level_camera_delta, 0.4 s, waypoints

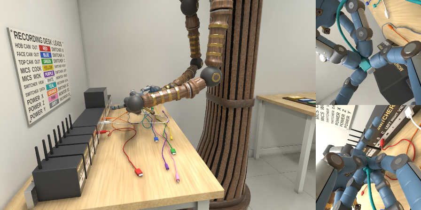R -121 268 1155, -77 17 -62, 38 89 -24, 13, tips 0 -16 179, 13 0 177, -1 17 179, -14 0 178. L -146 273 1145, -11 20 97, 23 96 -18, 14, tips 0 17 164, 146 0 157, 0 -17 163, -143 0 160. Base. Camera 436, -1 25 97, 100 3 0

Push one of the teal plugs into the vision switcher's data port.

R500499500500500500487t500504498i496500499m501492496r505501497 L500500500500500500486t500492494i492500506m500509493r506500505
